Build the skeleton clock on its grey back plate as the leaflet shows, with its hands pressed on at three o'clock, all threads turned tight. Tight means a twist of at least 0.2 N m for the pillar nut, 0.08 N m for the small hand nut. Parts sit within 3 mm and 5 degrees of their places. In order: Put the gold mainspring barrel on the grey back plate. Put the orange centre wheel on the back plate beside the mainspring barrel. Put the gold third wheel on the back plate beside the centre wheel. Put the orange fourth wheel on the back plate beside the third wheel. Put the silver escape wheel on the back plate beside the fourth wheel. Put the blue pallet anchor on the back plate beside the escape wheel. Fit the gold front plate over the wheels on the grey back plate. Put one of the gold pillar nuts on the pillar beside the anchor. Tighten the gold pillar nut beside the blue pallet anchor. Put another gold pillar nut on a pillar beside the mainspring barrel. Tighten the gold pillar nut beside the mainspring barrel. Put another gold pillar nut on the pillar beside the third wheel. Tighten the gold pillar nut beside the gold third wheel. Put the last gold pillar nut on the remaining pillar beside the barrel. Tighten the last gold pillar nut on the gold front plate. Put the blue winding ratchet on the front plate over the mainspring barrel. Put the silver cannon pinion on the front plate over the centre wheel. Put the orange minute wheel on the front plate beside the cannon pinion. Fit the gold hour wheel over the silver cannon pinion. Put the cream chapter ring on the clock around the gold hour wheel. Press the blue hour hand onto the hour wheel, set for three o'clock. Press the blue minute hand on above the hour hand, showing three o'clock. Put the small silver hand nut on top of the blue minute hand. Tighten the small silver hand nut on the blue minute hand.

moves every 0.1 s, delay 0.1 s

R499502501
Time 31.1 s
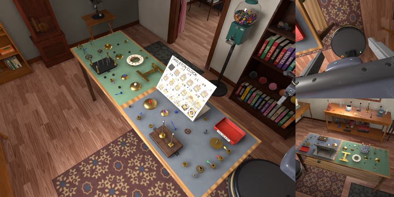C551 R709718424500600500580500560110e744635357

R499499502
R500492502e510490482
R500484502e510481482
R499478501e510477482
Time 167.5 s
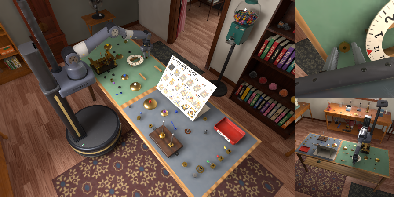C551 R497774609499600500414499449034e435679563

R500507499
R500503499
hold
R500501499500500500485
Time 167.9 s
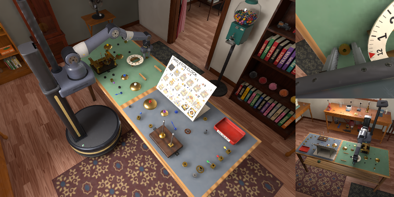C551 R497777609500600500414500449034e435681564

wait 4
R500501499500500500492
hold
hold
R500489498
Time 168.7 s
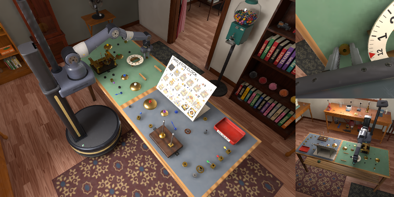C551 R497777609500600500414500449026e435682564

R500475498
R498461498501499500500
R492457498500497500500
R477464495500491500500
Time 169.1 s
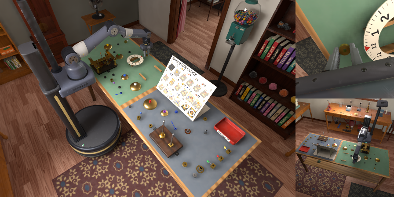C551 R496767609500600500414500448026e434675563

R462476493500485501500
R455484491500483501500
R454488491500482500500
R454489491500482501500
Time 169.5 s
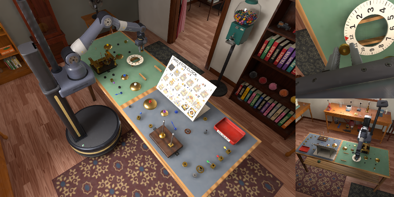C551 R482755607500600500426500433026e424655560

R454489491500482501500
R454489491500482501500
R453489491500482500500
R453489491500482500500
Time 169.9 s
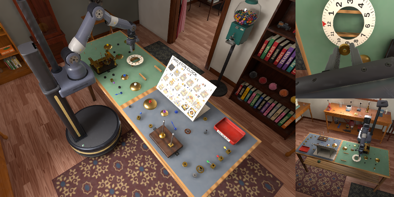C551 R463750604500600500446500416026e412640557

R453489490500482501500
R453489490500482501500
R454489491500482501500
R454489491500482501500
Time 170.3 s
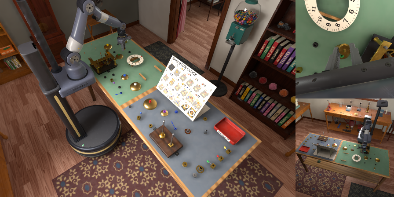C551 R442745600500600500471500404026e399629553

R454489491500482501500
R454488491500482500500
R454489491500483500500
R455489491500483501500
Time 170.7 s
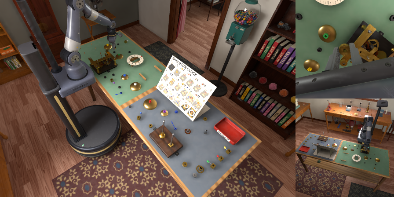C551 R422740597500600500498500400026e386621547

R457489491500483501500
R465491492500486501500
R474494494500489501500
R487498497
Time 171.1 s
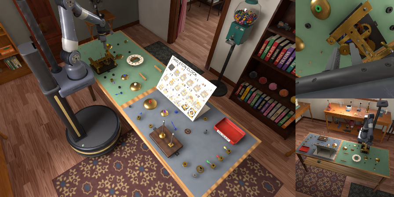C551 R403735594500600500522500402026e374616539

R496500498500498500500
R501501499
hold
hold
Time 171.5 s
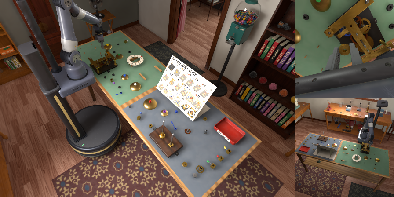C551 R400734594500600500527500404026e372615537

hold
hold
R502501499
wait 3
B497498500
B489491500
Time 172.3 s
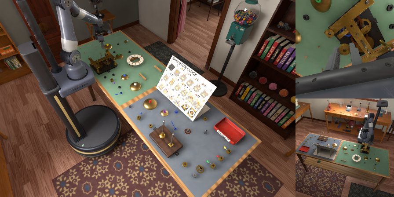C551 R400734594500600500527500404026e373615537

B477481500
B466473500
B459467499
B456465499
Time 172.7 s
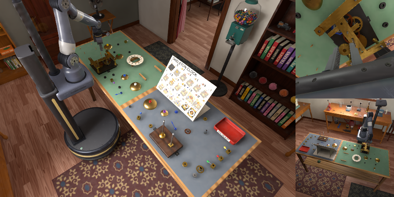C551 R397734583500600500527500404026e370615526

B456465500
B460467500
R501501499 B467473500
B478482500
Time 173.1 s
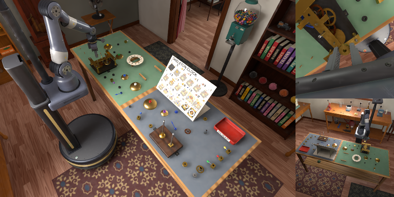C551 R391734559500600500527500404026e364615503

B489491500
hold
hold
hold
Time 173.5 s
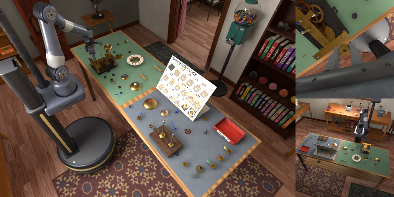C551 R389734552500600500527500404026e362616496

hold
hold
hold
R500510498500495500500
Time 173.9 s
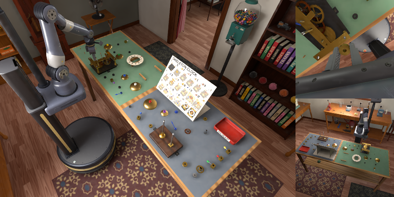C551 R389734552500600500527500404026e362615496

R500520498500489500500
R500526499500486500500
R500527499500486500500
R500524498501488500500
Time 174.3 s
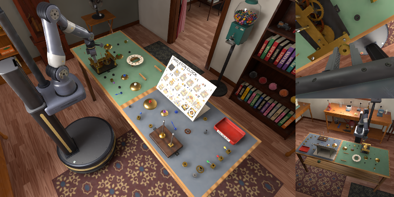C551 R389741552500600500539500408026e364617501

R501520498501490500500
R501512498500494500500
hold
hold
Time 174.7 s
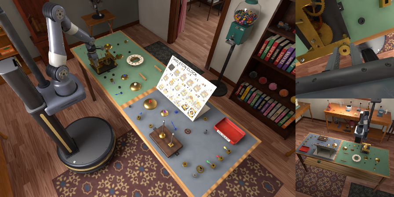C551 R389749552500600500552500415026e368620507

hold
R501503499
R502506499500500501500
R501508499
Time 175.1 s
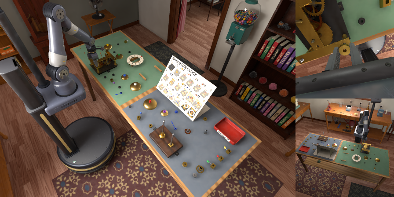C551 R388750552500600500552500415026e368620507

R501507499
R501507499
R501507499500504500500
R501505499500522500500
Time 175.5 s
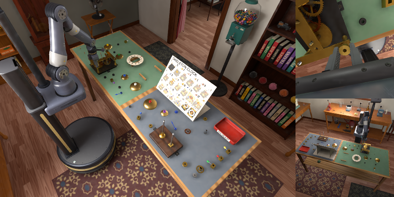C551 R389753552500600500552500415026e370621509

R500502499501542500500
R500502499501552500500
R501502499500553500500
R501502499500553500500
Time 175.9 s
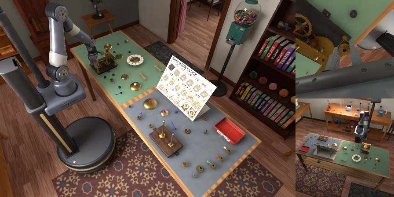C551 R389753552500600500494500400026e370622510

R501502499500553500500
R500502499500554500500
R500502499500554500500
R500502498500554500500
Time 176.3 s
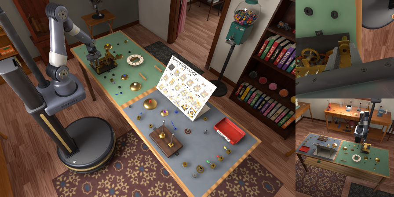C551 R389753552500600500425500434026e370622510

R500502498500554500500
R500502498500554500500
R500502498500550500500
R500502498500533500500
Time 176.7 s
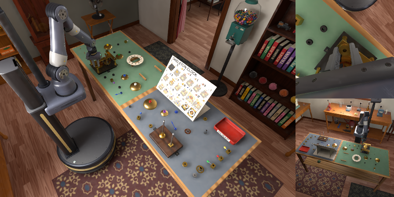C551 R389753552500600500400500506026e370622510

hold
hold
hold
R500502498500477500510
